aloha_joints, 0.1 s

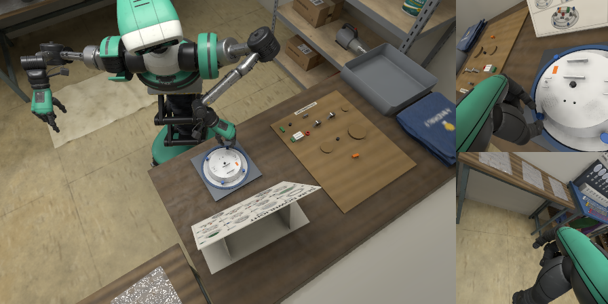R joints 122 105 -69 129 -85 87 -155, 397 -382 1014, 0 0 -100, 100 1 0, 55, tips 15 -1 125, 15 94 125, 6 43 74, -10 40 66, -22 39 60. L joints -18 134 34 131 88 -90 141, 439 271 863, 0 0 -100, -28 -96 0, 10, tips 15 -29 124, 15 -65 125, 6 -44 72, -10 -41 64, -21 -39 59. Torso joints 134. Base. Camera 1056 301 1870, -50 -2 -87, 1 100 -3
[-0.307, 2.345, 0.600, 2.294, 1.543, -1.564, 2.465, 0.11, 0.015, -0.029, 0.124, 0.015, -0.065, 0.125, 0.006, -0.044, 0.072, -0.010, -0.041, 0.064, -0.021, -0.039, 0.059, 2.133, 1.836, -1.205, 2.259, -1.487, 1.519, -2.709, 0.57, 0.015, -0.001, 0.125, 0.015, 0.094, 0.125, 0.006, 0.043, 0.074, -0.010, 0.040, 0.066, -0.022, 0.039, 0.060, 0.134, 0.000, 0.000, 0.000]

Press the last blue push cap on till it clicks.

[-0.318, 2.365, 0.628, 2.310, 1.567, -1.573, 2.497, 0.11, 0.015, -0.029, 0.124, 0.015, -0.065, 0.125, 0.006, -0.044, 0.073, -0.010, -0.040, 0.065, -0.021, -0.039, 0.060, 2.135, 1.836, -1.203, 2.259, -1.486, 1.521, -2.709, 0.57, 0.015, -0.001, 0.125, 0.015, 0.094, 0.126, 0.006, 0.043, 0.075, -0.010, 0.040, 0.067, -0.021, 0.039, 0.060, 0.133, 0.000, 0.000, 0.000]
